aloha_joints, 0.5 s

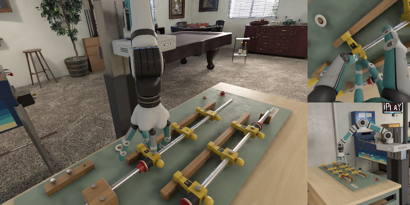R joints 35 54 82 -1 44 -35, 567 -359 99, 0 -1 -100, 100 0 0, 9, tips 0 -11 147, 89 -29 145, 8 11 146, -7 10 147, -89 -29 145. Torso joints 771. Base. Camera 865 -600 452, -67 58 -47, 67 74 -6
[0.615, 0.939, 1.431, -0.009, 0.764, -0.609, 0.06, 0.000, -0.011, 0.147, 0.089, -0.029, 0.145, 0.008, 0.011, 0.146, -0.007, 0.010, 0.147, -0.089, -0.029, 0.145, 0.771, 0.000, 0.000, 0.000]

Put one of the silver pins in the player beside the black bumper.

[0.614, 0.951, 1.429, -0.009, 0.754, -0.608, 0.00, 0.000, -0.003, 0.142, 0.089, -0.029, 0.145, 0.004, 0.005, 0.143, -0.001, 0.005, 0.143, -0.090, -0.029, 0.145, 0.771, 0.000, 0.000, 0.000]
